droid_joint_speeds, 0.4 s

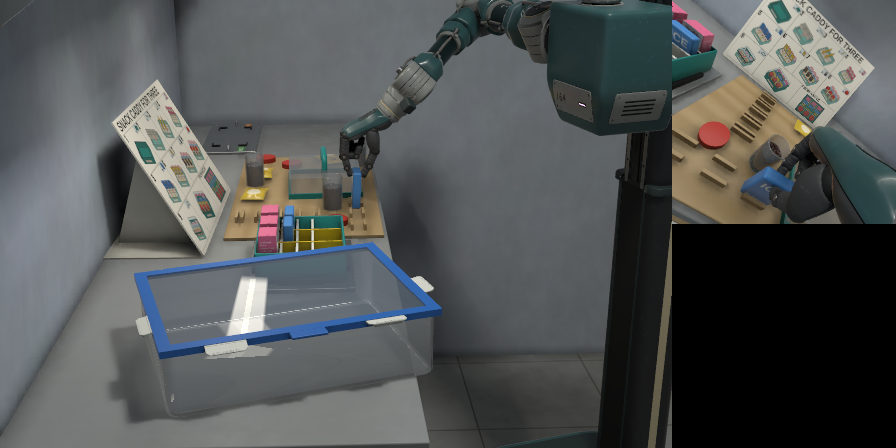R joints 63 96 -90 134 26 -53 81, 407 -344 87, 10 -3 -99, 96 -26 11, 6, tips 15 30 124, 16 58 125, 6 44 71, -10 40 62, -21 39 56. Torso joints 685. Base. Camera 976 1500 644, -26 -91 -33, -96 28 -2

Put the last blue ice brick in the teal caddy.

[0.18, 0.06, 0.37, 0.14, 0.58, -0.28, -0.35, 1.00, 0.000, 0.000, 0.000, 0.000, 0.000, 0.000, 0.000, 0.000, -0.007, 0.000, 0.000, -0.006, 0.000, 0.001, -0.007, 0.000, 0.000, 0.000, 0.000]
